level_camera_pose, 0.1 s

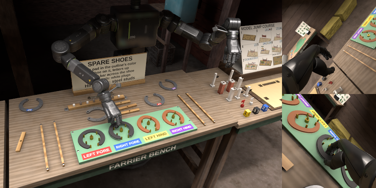R -74 887 936, 2 100 -4, 64 -4 -76, 18, tips 16 29 124, 24 62 125, 6 63 125, -10 43 56, -22 42 51. L 540 618 1200, 0 100 0, -6 0 100, 34, tips 15 -22 125, 23 -71 125, 7 -72 126, -10 -40 66, -21 -39 60. Base. Camera 920, 4 59 81, 100 -7 0
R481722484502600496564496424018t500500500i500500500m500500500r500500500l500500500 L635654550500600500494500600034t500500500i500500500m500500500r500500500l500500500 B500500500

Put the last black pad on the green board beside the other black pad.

R481722484502600496564496424020t500498500i500501500m500501500 Li500499500m500500499r500500499l500500499
